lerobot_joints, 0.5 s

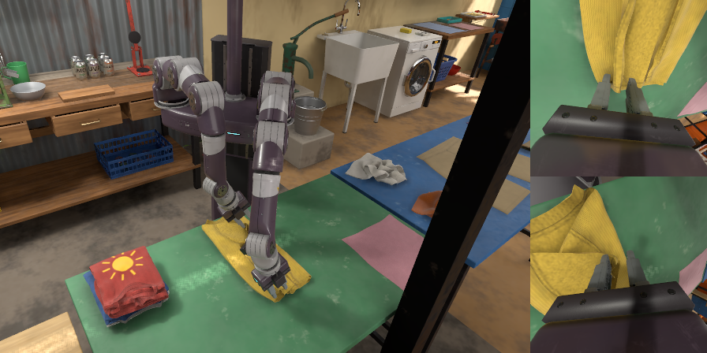R joints -45 75 10 91 78 33 -75, 231 149 843, -41 34 -85, -56 64 53, 30. L joints 10 83 11 54 -21 47 56, 486 324 832, -26 22 -94, -73 60 34, 30. Torso joints 854. Base. Camera 1235 426 1709, -82 -18 -55, -25 97 6
{"right_j1.pos": -45.0, "right_j2.pos": 74.6, "right_j3.pos": 10.2, "right_j4.pos": 91.1, "right_j5.pos": 78.4, "right_j6.pos": 32.8, "right_j7.pos": -74.9, "right_grip.pos": 32, "left_j1.pos": 10.1, "left_j2.pos": 82.6, "left_j3.pos": 11.2, "left_j4.pos": 53.6, "left_j5.pos": -20.7, "left_j6.pos": 47.2, "left_j7.pos": 56.4, "left_grip.pos": 32, "t1.pos": 854.4, "forward.pos": 0.0, "left.pos": 0.0, "turn_left.pos": 0.0}

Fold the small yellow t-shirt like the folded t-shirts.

{"right_j1.pos": -47.4, "right_j2.pos": 65.2, "right_j3.pos": 9.6, "right_j4.pos": 99.2, "right_j5.pos": 75.2, "right_j6.pos": 26.8, "right_j7.pos": -69.0, "right_grip.pos": 32, "left_j1.pos": 12.6, "left_j2.pos": 68.5, "left_j3.pos": 16.7, "left_j4.pos": 67.2, "left_j5.pos": -20.5, "left_j6.pos": 38.2, "left_j7.pos": 49.6, "left_grip.pos": 32, "t1.pos": 854.5, "forward.pos": 0.0, "left.pos": 0.0, "turn_left.pos": 0.0}
